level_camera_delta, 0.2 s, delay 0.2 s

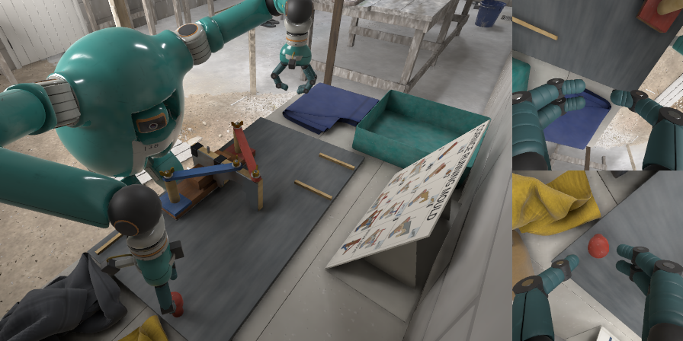R -177 578 297, 0 100 0, -31 0 95, 48, tips 0 -33 145, 12 32 146, -12 32 146. L 104 482 889, -1 100 -1, -96 -1 28, 28, tips 0 24 129, 12 -22 131, -12 -22 131. Base. Camera 686, -1 67 74, 100 2 0

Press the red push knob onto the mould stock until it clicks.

R499505499500500500499t500500500i500500500m500500500 L500500500500500500501t500500500i500500500m500500500 B500500500
